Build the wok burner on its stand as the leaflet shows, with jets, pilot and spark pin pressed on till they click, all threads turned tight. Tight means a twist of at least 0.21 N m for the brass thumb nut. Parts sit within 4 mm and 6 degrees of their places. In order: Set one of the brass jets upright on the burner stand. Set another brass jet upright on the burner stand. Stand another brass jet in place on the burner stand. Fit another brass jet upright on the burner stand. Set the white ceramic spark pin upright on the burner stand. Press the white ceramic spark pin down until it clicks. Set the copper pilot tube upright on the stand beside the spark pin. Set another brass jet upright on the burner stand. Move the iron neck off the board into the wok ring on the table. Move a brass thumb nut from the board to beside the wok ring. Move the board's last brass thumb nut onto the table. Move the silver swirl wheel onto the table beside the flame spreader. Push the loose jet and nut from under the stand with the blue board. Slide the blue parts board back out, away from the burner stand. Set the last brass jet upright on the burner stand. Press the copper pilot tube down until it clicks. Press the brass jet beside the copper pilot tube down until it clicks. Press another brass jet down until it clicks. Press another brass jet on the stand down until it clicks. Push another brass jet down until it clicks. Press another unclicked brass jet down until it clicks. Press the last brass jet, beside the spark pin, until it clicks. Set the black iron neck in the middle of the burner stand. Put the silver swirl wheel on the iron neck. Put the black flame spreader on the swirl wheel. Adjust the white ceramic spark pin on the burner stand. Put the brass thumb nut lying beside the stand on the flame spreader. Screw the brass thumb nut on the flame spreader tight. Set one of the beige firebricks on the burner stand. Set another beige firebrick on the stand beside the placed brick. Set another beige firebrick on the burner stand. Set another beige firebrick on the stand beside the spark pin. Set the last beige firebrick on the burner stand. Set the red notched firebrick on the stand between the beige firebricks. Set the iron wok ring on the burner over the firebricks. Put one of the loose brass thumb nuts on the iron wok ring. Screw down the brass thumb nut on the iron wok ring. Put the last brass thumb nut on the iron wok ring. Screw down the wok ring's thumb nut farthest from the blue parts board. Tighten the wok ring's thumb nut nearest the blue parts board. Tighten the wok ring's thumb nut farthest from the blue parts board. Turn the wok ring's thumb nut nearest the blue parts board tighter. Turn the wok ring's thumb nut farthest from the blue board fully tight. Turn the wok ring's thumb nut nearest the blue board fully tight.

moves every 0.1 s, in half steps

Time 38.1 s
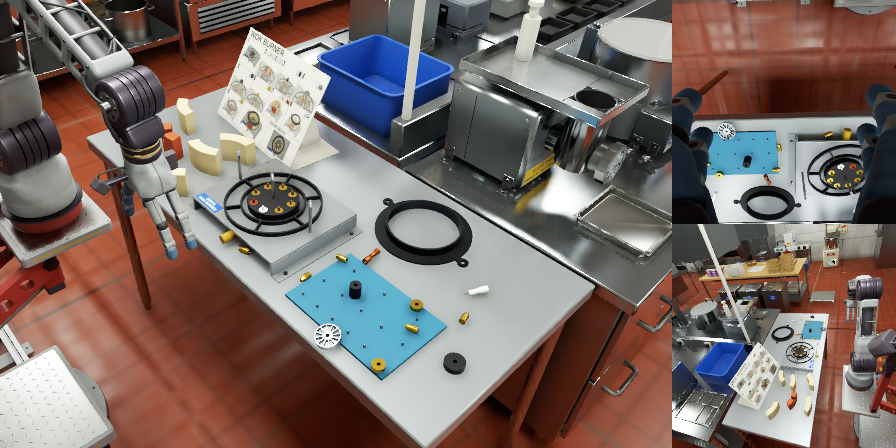C540 R429670448500600499432500573126t518426647i518574647m482574647r482426647e361572503

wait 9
R502500500
R508506501500502500500t500504500i500496500m500496500r500504500
R518512503500506498500t500507500i500493500m500493500r500507500
R530518504498510496500t500510500i500490500m500490500r500510500
R542524505498514496500t500510500i500490500m500490500r500510500
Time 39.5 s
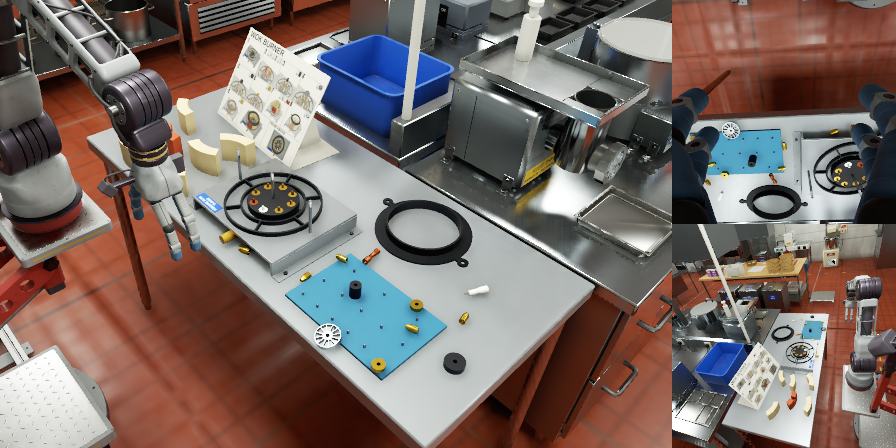C540 R432671449501600499434501575121t518432647i518568647m482568647r482432647e363573502

R553532506498518496500t500509500i500490500m500490500r500510500
R561536508498520494500t500507500i500490500m500490500r500510500
R567538509497522492500t500505500i500489500m500489500r500511500
R571542509497524492500t500505500i500489500m500489500r500511500
R573544509497524492500t500506500i500489499m500489499r500511499
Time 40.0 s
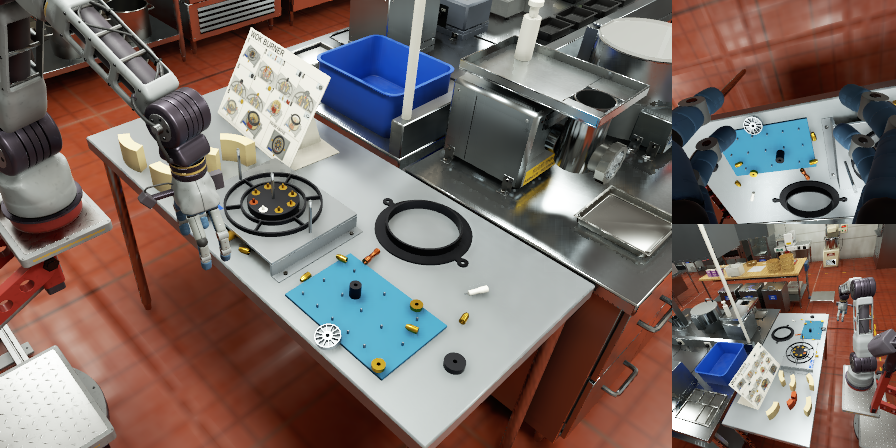C540 R449682451506600496451506587090t518445647i518551647m482551647r482449647e374577498

R575544509497524492500t500507500i500489494m500489494r500511494
R575542511499524492500t500508499i500489489m500489489r500511489
R575542511499524492500t500508497i500489486m500489486r500511486
R573544511499524492500t500509494i500490489m500490489r500510489
R573544509499524490500t500509491i500490494m500490494r500510494
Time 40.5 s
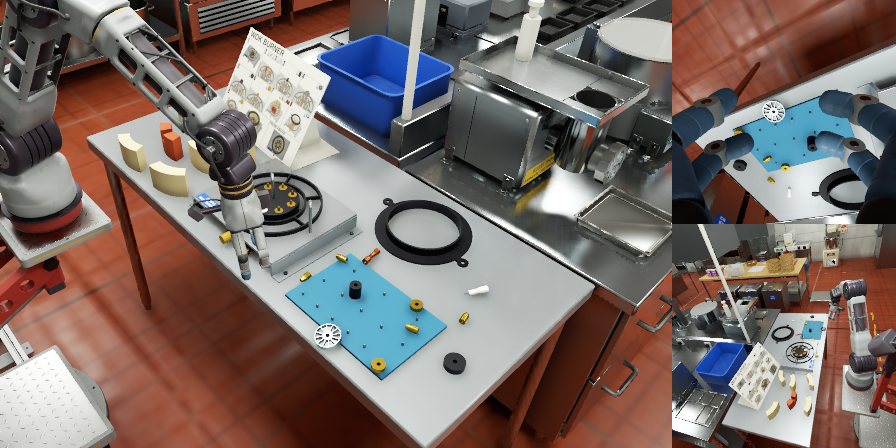C540 R469693454511599493472510595059t518457644i518532633m482532633r482468633e389585495

R573544509499524490500t500510489i500490498m500490498r500510498
R573542509499524490500t500510489i500494499m500494499r500506499
R575544509499522490500t500509493i500494499m500494499r500506499
R575542509499522490500t500507497
R573544511499524490500t500506499
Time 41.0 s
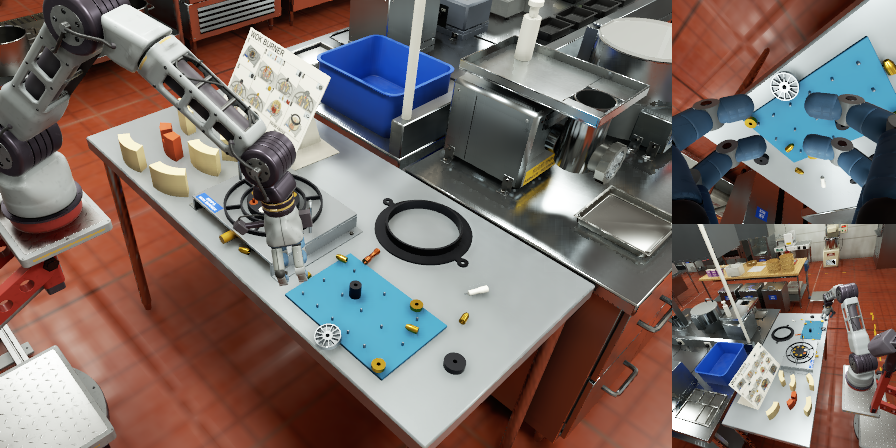C540 R490705456517598490494512599034t518472631i518522630m482522630r482478630e404596493

R573544511501524490500t500505500i500499500m500499500r500501500
R573544511501524490500
R573544509501524490500t500505499i500495498m500495498r500505498
R575542509501522490500t500501500i500500501m500500501r500500501
R575544509501522490500t500501499i500497499m500497499r500503499
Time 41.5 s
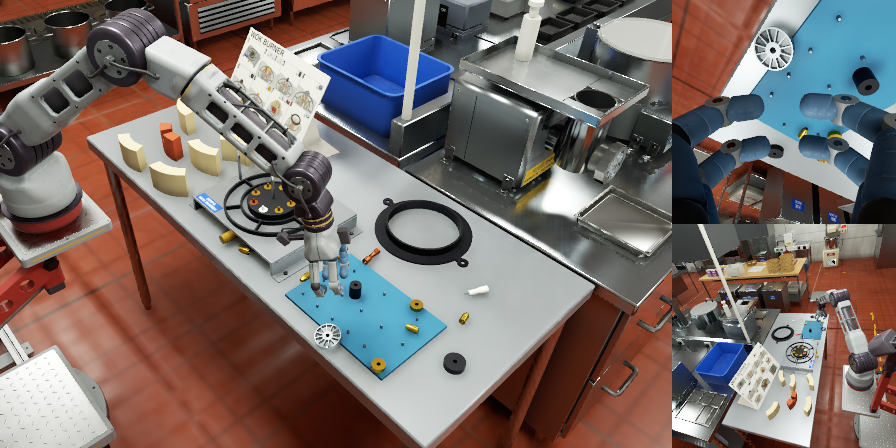C540 R510716459523596486517510598024t518479630i518519630m482519630r482481630e418610494

R573544509501524490500t500500501i500502501m500502501r500498501
R573544511503524490500
R573544511503522488500
R573542509503522488500
R569542509503520490500
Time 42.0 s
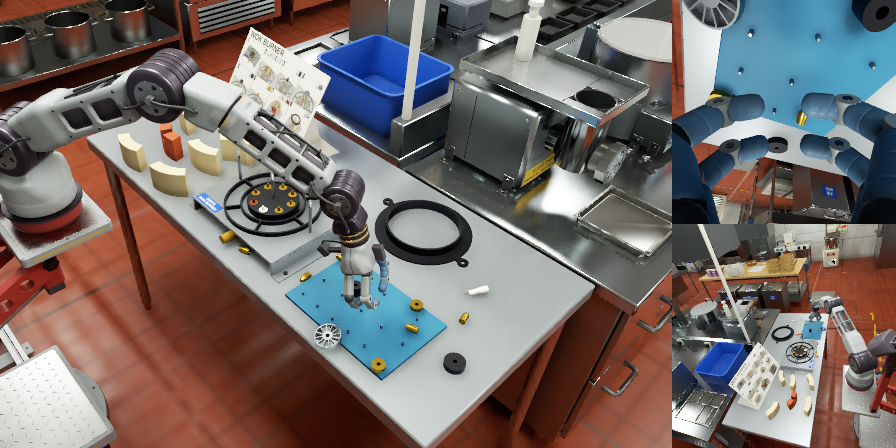C540 R530728461529594484538505592025t518479631i518520630m482520630r482480630e430629495

R563542506501518490500
R550540504501514492500
R540536503502510494500
R526530500502506496500
R514524499
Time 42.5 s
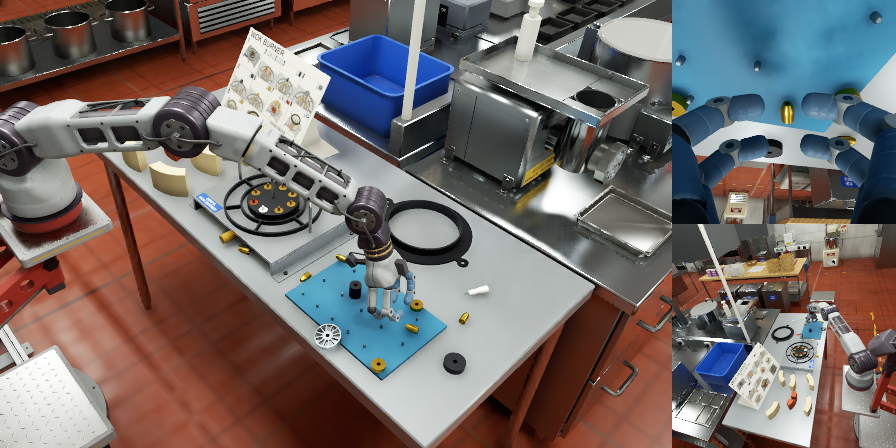C540 R542738463532593482549500587026t518479631i518520630m482520630r482480630e437647496

R506512498500502498500
R502504498
hold
hold
R500500500m500489504r500511504
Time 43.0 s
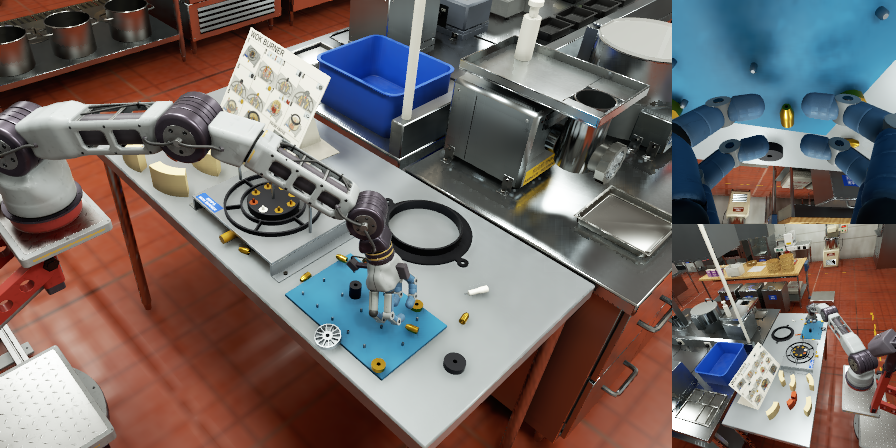C540 R543739462532593481550500587026t518479631i518520630m482520631r482480631e437648495

hold
Rm500489503r500511503
Rm500496505r500504505
Rm500500505r500500505
Rm500503506r500497506
Rm500505506r500495506
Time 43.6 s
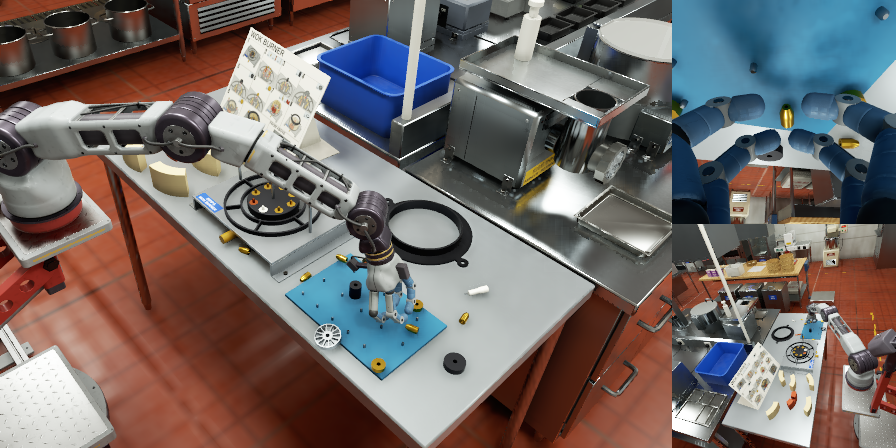C540 R543739462532593481550500587025t518479631i518520630m482512640r482488640e437648495

Rm500506506r500494506
Rm500506505r500494505
Rm500504503r500496503
hold
hold
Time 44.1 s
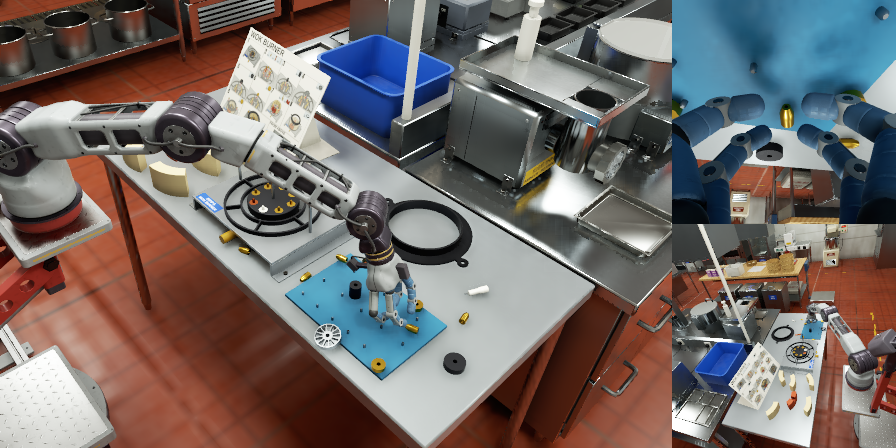C540 R543739462532593481550500587026t518479631i518520630m482519647r482481647e437648495

R504508498500498500500
R510518497500496500500
R514528495498496500500
R514530495498496498500
R512528495
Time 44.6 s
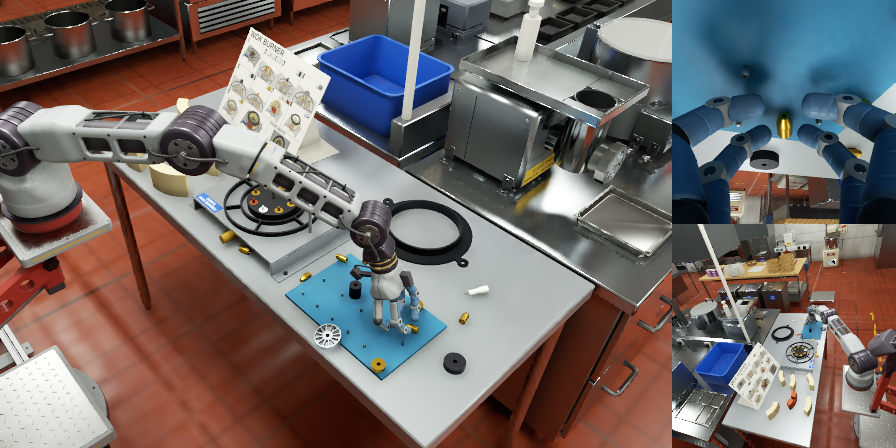C540 R546745461534592482547500588026t518479631i518520630m482519647r482481647e439655495

R508520495
hold
hold
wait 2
Rm500495500r500505500
hold
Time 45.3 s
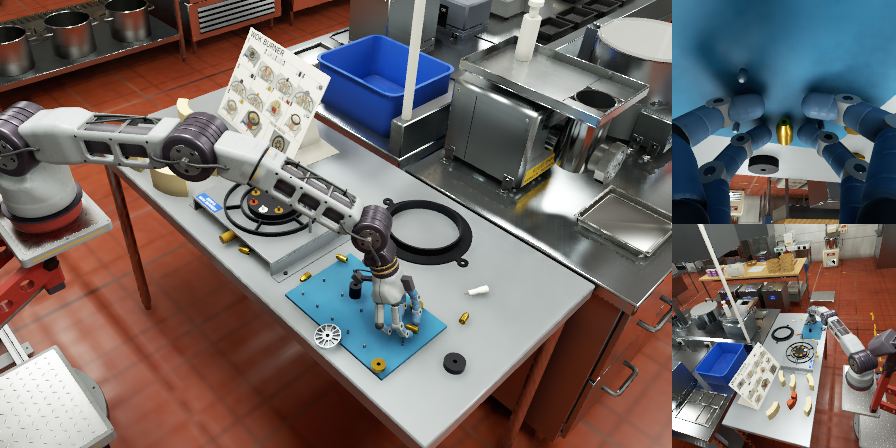C540 R547747461534592482547500588025t518480631i518520630m482519647r482481647e439659494

Rm500495500r500505500
Rm500494499r500506499
Rm500494499r500506499
Rm500493498r500507498
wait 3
R496488502
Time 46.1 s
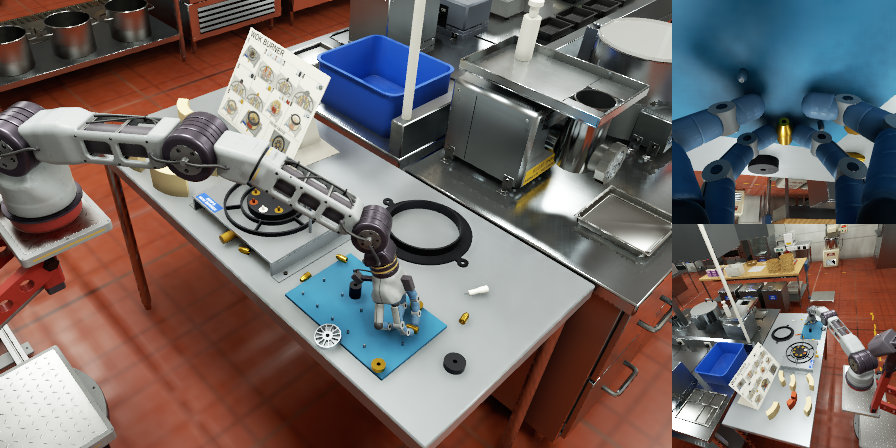C540 R547747461534592482547500588025t518479631i518520630m482514647r482486647e439659494

R490470505
R483442511504500502500
R477422520508502503500
R474402526513504507500
R472392530517506509500
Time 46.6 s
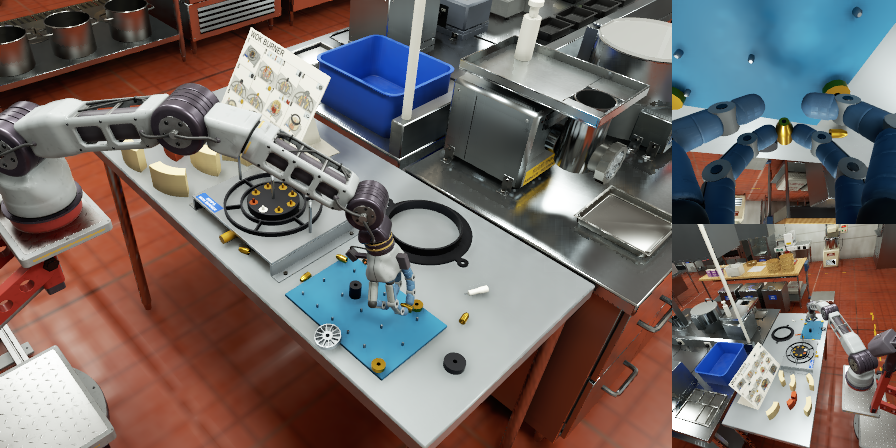C540 R542731465531594486548497587025t518479631i518520630m482514647r482486647e435642496

R468388534521508511500
R465390539523510514500
R453406551529510518500
R442424564536512522500
R431444573540514525500
